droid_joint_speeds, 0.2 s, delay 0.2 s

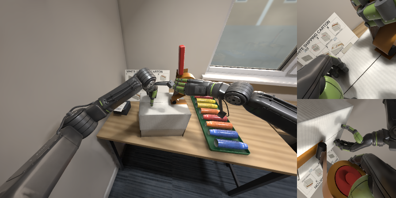R joints 68 74 -58 120 70 -29 -68, 549 -247 353, 97 -7 -24, 4 99 -13, 96, tips 15 -9 123, 21 111 122, 3 108 125, -12 104 123, -28 101 104. L joints 77 3 -62 77 42 -87 45, 573 -75 247, 1 -1 -100, -96 29 -1, 62, tips 14 -9 124, 21 -85 125, 4 -86 125, -13 -86 122, -28 -88 109. Torso joints 418. Base. Head -5 38. Camera 106 -8 620, 79 -6 -61, -8 -100 0

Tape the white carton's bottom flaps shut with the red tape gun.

[0.00, 0.00, 0.00, 0.01, -0.01, 0.00, 0.01, 0.08, 0.000, 0.000, 0.000, 0.000, 0.000, 0.000, 0.000, 0.000, 0.000, 0.000, 0.000, 0.000, 0.000, 0.000, 0.000, 0.08, -0.01, 0.05, -0.01, 0.05, -0.07, -0.02, 0.12, 0.005, 0.080, -0.005, 0.000, -0.063, 0.001, -0.006, -0.082, -0.003, 0.000, -0.064, 0.000, 0.000, -0.049, -0.015, 0.000, 0.000, 0.000, 0.00, 0.00, 0.00]
